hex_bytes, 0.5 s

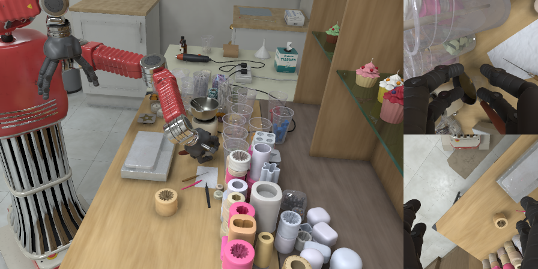R -363 439 933, 0 100 0, 76 0 65, 126, tips 18 -74 147, 18 74 147, -18 74 147, -18 -74 147. L 58 730 1054, 44 70 55, -51 71 -49, 20, tips 18 19 146, 18 -17 146, -18 -17 146, -18 17 146. Camera 830, 2 53 85, 100 -4 0

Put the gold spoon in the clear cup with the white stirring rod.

8008008008008008000008008008008008008008008008008008008007FF80E90D800800800CFD800800800800800800800800800800800800
